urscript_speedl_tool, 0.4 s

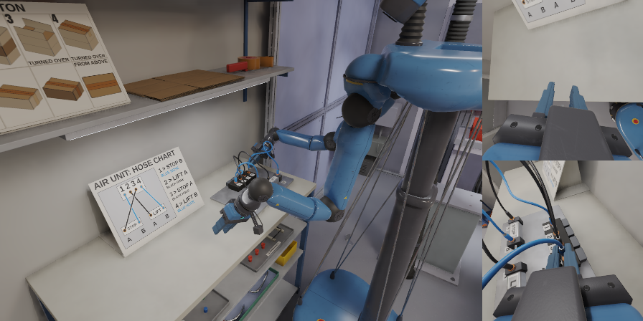R 51 711 1354, -62 54 -57, -68 0 73, 11. L -66 655 769, -57 81 15, 70 38 60, 32. Base. Camera 810, 0 45 89, 100 0 0

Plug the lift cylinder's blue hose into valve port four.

speedl(in_tool([-0.006, 0.001, 0.005, 0.00, 0.00, 0.00]), a=5) # right
rq_move(255) # right
speedl(in_tool([0.000, 0.000, 0.000, 0.00, 0.00, 0.00]), a=5) # left
rq_move(168) # left
set_base([0.000, 0.000, 0.000])
